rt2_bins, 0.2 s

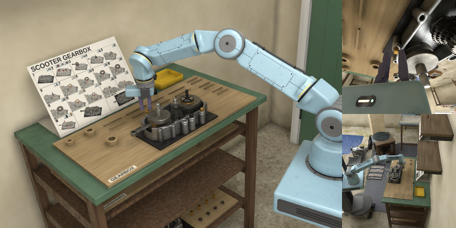R 733 57 101, 0 0 -100, -87 -49 0, 19. Camera -102 1148 847, 48 -72 -50, -85 -52 -8

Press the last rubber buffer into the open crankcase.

0 135 113 133 119 120 134 150
